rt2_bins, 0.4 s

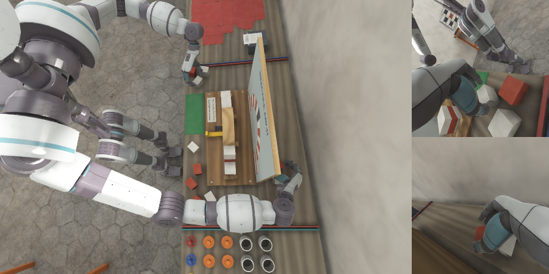R 817 -198 76, -26 73 -63, 97 21 -16, 66, tips 22 15 153, 30 102 155, 6 100 155. L 399 346 72, 28 -23 -93, 63 77 0, 62, tips 21 -16 153, 30 -99 155, 6 -99 154. Base. Camera 557 -330 1024, -10 30 -95, 99 -2 -11

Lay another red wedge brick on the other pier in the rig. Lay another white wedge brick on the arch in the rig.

0 125 127 107 128 128 128 143 127 132 128 128 123 128 128 123 128 128 128 109 128 128 128 150 128 124 128 128 133 128 128 133 128 128 128 128
